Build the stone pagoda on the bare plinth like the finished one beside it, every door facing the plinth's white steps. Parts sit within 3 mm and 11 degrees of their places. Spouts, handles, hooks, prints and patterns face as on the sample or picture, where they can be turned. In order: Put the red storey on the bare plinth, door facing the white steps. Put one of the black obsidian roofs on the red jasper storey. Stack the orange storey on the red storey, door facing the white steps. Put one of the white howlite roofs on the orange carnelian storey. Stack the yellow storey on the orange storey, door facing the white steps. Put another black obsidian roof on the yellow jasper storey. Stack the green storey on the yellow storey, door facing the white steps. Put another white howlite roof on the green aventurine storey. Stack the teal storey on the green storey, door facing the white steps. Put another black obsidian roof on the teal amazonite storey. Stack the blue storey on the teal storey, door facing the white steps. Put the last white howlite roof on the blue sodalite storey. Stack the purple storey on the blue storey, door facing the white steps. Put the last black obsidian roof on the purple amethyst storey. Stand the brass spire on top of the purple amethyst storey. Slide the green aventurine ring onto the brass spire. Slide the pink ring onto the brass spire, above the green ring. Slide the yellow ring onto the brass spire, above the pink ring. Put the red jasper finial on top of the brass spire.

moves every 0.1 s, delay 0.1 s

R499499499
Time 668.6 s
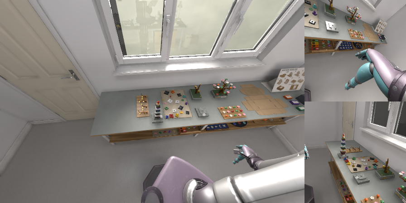C552 R638683281500600500561500579096t515488623i521606624m504606625r487607622l472604602e600546256

hold
Ri501500500r500489501l500498501
Ri502500500m501500500r500458494l502476507
Rm502500500r502436467l506446496
Rm502500500r503448447l507438468
Ri501500500r502475456l504461454
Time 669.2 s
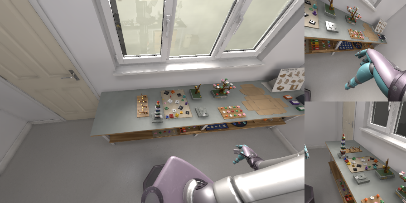C552 R638683281500600500561501579096t515488623i523605624m505606625r488564615l474578609e600546256

Rl502488462
hold
Rt500501500i500499500m500499500r500501495l501500494
R502501497t500512501i500485501m500488500l500500498
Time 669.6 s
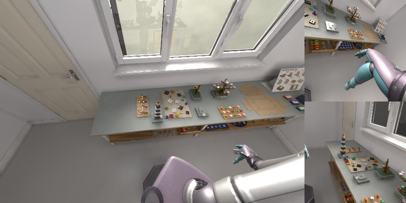C552 R638683281500600500561501579096t515488623i524605624m506606625r490539571l479539562e600546256

R506503493i500485501
R514507486500499500500t500515501i500487500m500488500
R524512477500497500500t500513500i500489500m500488500
R535517467500492500500t500513500i500489500m500488500
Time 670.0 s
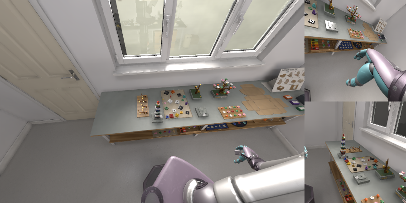C552 R640684279500600500561501579074t515502624i524589625m506593625r490540567l478539560e603548254

R545522457501485500500t500506500i500495500m500488500e537530471
R549524452501480499500t500505500i500496500m500495500
R549524451500478500500t500500501i500499500m501500500
R542522456500482500500t500509499i500494499m500497499r500500498l501500499
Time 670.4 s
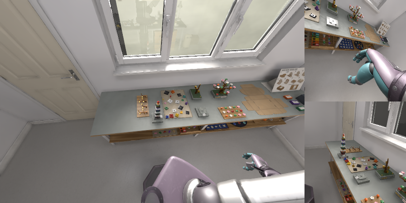C552 R652690268500600500550500586055t515511624i524581625m506581625r490540567l478539560e612556247

R535518463t500499500i500499500m500499500r500500499l501500500
R525514472500495500500t500510499i500495500m500494499r500500498l500500499
R517509480t500498500i500502500m500499500r500500501l500500501
R510505489t500499500
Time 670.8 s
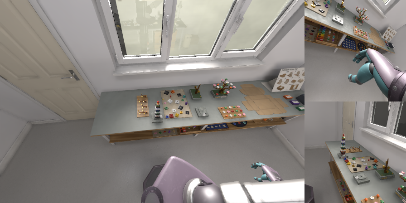C552 R665696255499600500536500593048t515515624i524578625m506579625r490540565l479539559e621567242

Ri500503500r500500501
R501500498
Rm500501500
hold
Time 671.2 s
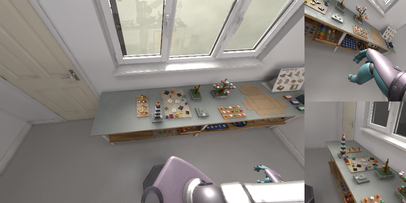C552 R668698253500600500536500593050t515514624i524580625m506579625r490540566l479539560e622569241

hold
hold
hold
R498499500
R498498500
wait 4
B502500503
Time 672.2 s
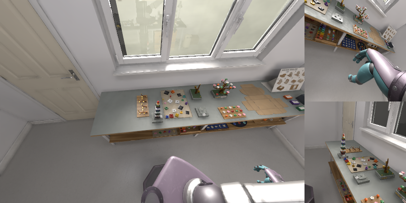C552 R668698253500600500536500593050t515514624i524580625m506579625r490540566l479539560e622569241

B507502512
B515504524
B523506537
B531507547
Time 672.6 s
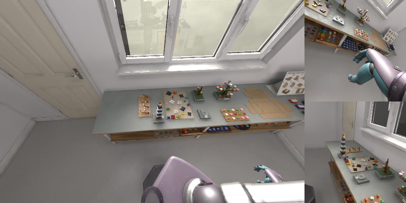C552 R668697253500600500536500593050t515514624i524580625m506579625r490540566l479539560e622569240

B537509557
B541511566
B545513573
B548514578
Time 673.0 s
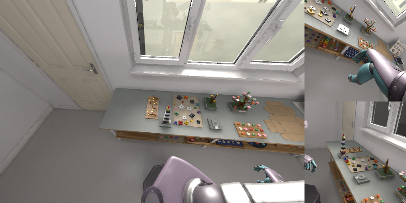C552 R667698253500600500536500593050t515514624i524580625m506579625r490540566l479539560e622569241

B550514581
B551514582
B550514581
B549514578
